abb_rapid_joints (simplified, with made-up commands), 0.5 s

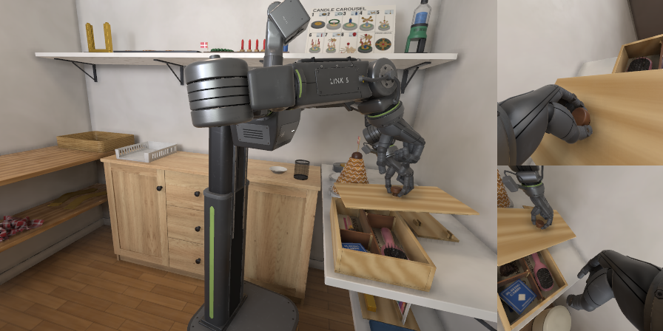R joints 95 77 -85 130 84 -62 22, 436 -224 281, -1 1 -100, 83 56 0, 21, tips 12 16 104, 12 62 105, 5 37 62, -8 34 55, -18 33 50. L joints 101 34 -120 119 45 -52 82, 484 55 143, 0 0 -100, -92 40 0, 18, tips 13 -22 104, 20 -54 106, 5 -52 104, -8 -36 47, -18 -35 43. Torso joints 772. Base. Camera 377 -831 422, -41 87 -27, 90 44 4
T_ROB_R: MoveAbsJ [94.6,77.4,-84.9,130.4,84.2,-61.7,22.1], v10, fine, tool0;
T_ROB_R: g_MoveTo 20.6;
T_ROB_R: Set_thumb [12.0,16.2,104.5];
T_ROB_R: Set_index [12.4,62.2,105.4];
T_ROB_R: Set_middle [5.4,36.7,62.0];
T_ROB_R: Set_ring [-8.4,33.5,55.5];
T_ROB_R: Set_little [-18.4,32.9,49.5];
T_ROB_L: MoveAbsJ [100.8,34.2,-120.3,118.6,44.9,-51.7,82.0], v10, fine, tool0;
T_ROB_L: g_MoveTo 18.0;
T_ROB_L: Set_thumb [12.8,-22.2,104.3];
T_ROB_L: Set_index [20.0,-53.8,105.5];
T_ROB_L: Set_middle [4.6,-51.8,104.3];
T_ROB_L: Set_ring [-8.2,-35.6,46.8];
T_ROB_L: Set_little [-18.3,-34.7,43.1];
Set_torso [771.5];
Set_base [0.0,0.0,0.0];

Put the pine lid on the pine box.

T_ROB_R: MoveAbsJ [94.6,77.5,-85.0,130.5,84.2,-61.7,22.1], v10, fine, tool0;
T_ROB_R: Set_thumb [12.1,15.5,104.5];
T_ROB_R: Set_index [12.3,62.0,105.4];
T_ROB_R: Set_middle [5.4,36.9,61.5];
T_ROB_R: Set_ring [-8.4,33.6,55.7];
T_ROB_R: Set_little [-18.2,32.9,49.2];
T_ROB_L: MoveAbsJ [105.0,28.4,-124.9,114.5,55.4,-32.2,57.8], v100, fine, tool0;
T_ROB_L: g_MoveTo 2.9;
T_ROB_L: Set_thumb [14.1,-35.4,101.0];
T_ROB_L: Set_index [18.4,-45.5,103.2];
T_ROB_L: Set_middle [4.5,-45.4,101.4];
T_ROB_L: Set_ring [-8.2,-35.7,46.5];
T_ROB_L: Set_little [-17.7,-34.0,43.7];
Set_base [-0.1,-0.2,0.0];
